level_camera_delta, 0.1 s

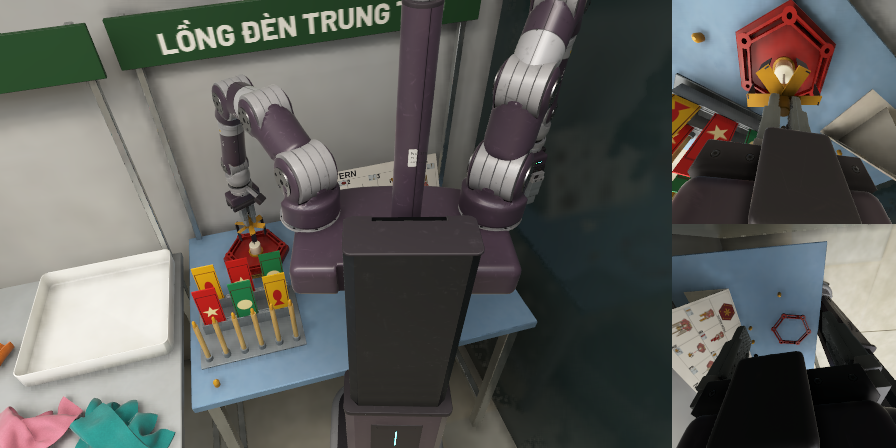R 422 756 910, 0 100 0, 34 0 -94, 94. L -322 986 1069, 1 100 0, 79 0 62, 14. Base. Camera 1140, -3 69 72, 100 5 0

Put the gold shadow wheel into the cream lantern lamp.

R500500500500500500500 L500500500500500500520
